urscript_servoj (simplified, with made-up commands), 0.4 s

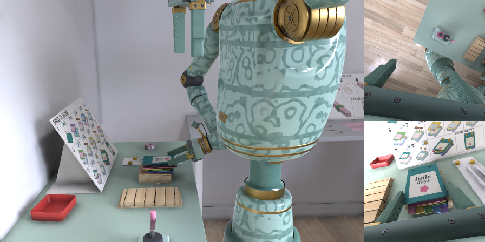R joints 25 46 -118 103 -12 -122 -3, 241 -286 857, 92 -19 -36, -20 -98 0, 83. L joints -3 140 11 122 159 -80 53, 333 318 1292, 0 0 -100, 0 -100 0, 110. Torso joints 470. Base. Camera 495 935 1321, -23 -94 -25, -97 24 -1
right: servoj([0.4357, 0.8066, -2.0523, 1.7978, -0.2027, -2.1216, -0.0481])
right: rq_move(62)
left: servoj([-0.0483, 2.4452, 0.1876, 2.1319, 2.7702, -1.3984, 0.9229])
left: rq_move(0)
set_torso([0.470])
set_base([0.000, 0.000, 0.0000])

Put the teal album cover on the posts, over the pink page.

right: servoj([0.4282, 0.7809, -2.0471, 1.7425, -0.2018, -2.0988, -0.0419])
right: rq_move(74)
set_base([0.000, 0.000, -0.0001])
